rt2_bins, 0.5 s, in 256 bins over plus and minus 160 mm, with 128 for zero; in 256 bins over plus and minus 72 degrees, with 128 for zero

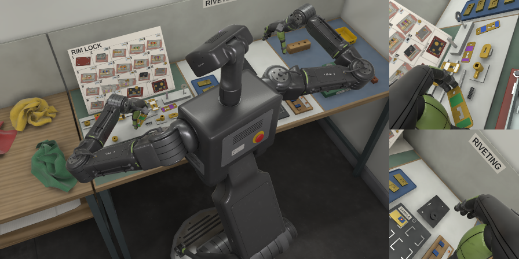R 301 -490 1101, 1 1 -100, 100 -1 1, 96, tips 15 -12 123, 21 106 124, 4 106 125, -13 107 122, -28 104 102. L 461 99 895, 0 -1 -100, -56 83 -1, 69, tips 14 -3 124, 24 -87 126, 6 -88 125, -10 -42 56, -22 -42 51. Base. Camera -610 575 2169, 53 -37 -76, -60 -80 -2

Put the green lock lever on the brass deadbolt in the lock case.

0 128 128 128 128 128 128 0 128 128 128 128 128 128 128 128 128 128 128 128 128 128 128 53 141 126 129 128 68 111 128 128 128 128 128 128 128 128 128 128 128 128 128 128 128 128 128 128
